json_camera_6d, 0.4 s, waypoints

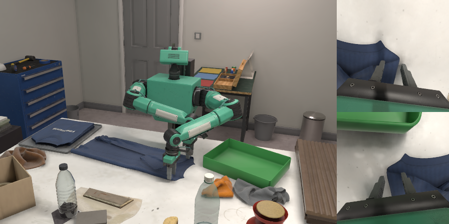R 120 244 1790, -2 94 35, -42 31 -85, 43. L 15 317 1591, -2 93 36, -42 32 -85, 42. Base. Camera 1687, 2 -94 -35
{"right": {"position": [0.120, 0.244, 1.790], "rotation": [0.906, 0.168, -0.389, -0.423, 0.311, -0.851], "gripper": 0.043}, "left": {"position": [0.015, 0.317, 1.591], "rotation": [0.908, 0.170, -0.382, -0.417, 0.318, -0.851], "gripper": 0.042}, "base": [0.000, 0.000, 0.000]}

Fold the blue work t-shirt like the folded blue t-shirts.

{"right": {"position": [0.120, 0.254, 1.793], "rotation": [0.906, 0.167, -0.389, -0.423, 0.311, -0.851], "gripper": 0.043}, "left": {"position": [0.015, 0.329, 1.596], "rotation": [0.908, 0.171, -0.382, -0.418, 0.318, -0.851], "gripper": 0.042}, "base": [0.000, 0.000, 0.000]}
